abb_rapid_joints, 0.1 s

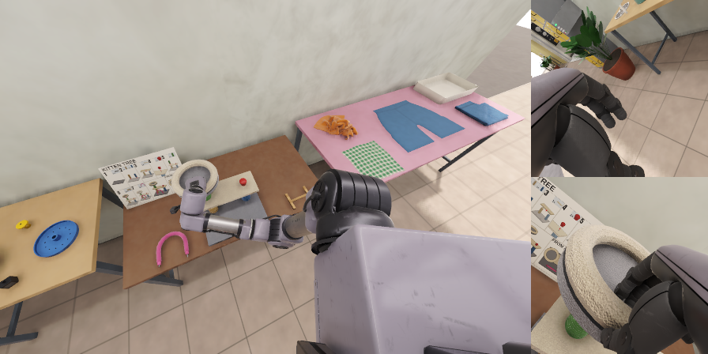R joints 10 6 94 -35 -80 59, 509 -419 1065, 8 -17 -98, 49 -85 19, 24, tips 16 27 124, 22 66 125, 5 66 125, -12 43 56, -28 40 51. L joints -8 20 112 5 -58 5, 468 390 1038, 15 19 -97, -99 4 -15, 54, tips 16 -12 124, 24 -81 126, 5 -81 125, -11 -40 66, -27 -37 59. Torso joints 659. Base. Head -84 56. Camera 167 -71 1760, 6 -56 -83, -99 -11 0
T_ROB_R: MoveAbsJ [10.4,5.7,94.0,-35.3,-79.6,58.5], vmax, fine, tool0;
T_ROB_R: g_MoveTo 24.1;
T_ROB_R: Set_thumb [15.9,27.1,123.7];
T_ROB_R: Set_index [22.2,66.3,125.3];
T_ROB_R: Set_middle [5.0,66.0,125.1];
T_ROB_R: Set_ring [-11.8,42.9,55.7];
T_ROB_R: Set_little [-27.8,40.4,51.1];
T_ROB_L: MoveAbsJ [-8.0,20.2,112.2,5.2,-58.4,5.0], vmax, fine, tool0;
T_ROB_L: g_MoveTo 54.2;
T_ROB_L: Set_thumb [15.5,-12.2,124.5];
T_ROB_L: Set_index [23.6,-81.5,125.6];
T_ROB_L: Set_middle [5.0,-81.3,125.4];
T_ROB_L: Set_ring [-11.3,-40.3,65.7];
T_ROB_L: Set_little [-27.0,-37.4,59.5];
Set_torso [659.0];
Set_base [0.0,0.0,0.0];
Set_head [-83.9,56.0];

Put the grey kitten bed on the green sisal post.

T_ROB_R: MoveAbsJ [9.7,5.1,92.6,-37.1,-77.6,59.8], vmax, fine, tool0;
T_ROB_R: g_MoveTo 9.2;
T_ROB_R: Set_thumb [19.2,60.9,110.4];
T_ROB_R: Set_index [20.3,45.4,117.4];
T_ROB_R: Set_middle [5.0,46.7,115.3];
T_ROB_R: Set_ring [-11.7,43.0,55.8];
T_ROB_R: Set_little [-27.6,40.5,51.1];
T_ROB_L: MoveAbsJ [-7.9,20.0,112.1,5.2,-58.4,5.0], vmax, fine, tool0;
T_ROB_L: Set_thumb [15.2,-11.8,124.1];
T_ROB_L: Set_index [23.2,-81.5,125.6];
T_ROB_L: Set_middle [5.0,-81.2,125.4];
T_ROB_L: Set_ring [-11.5,-40.2,65.8];
Set_base [-0.1,0.0,0.0];
Set_head [-83.8,56.0];
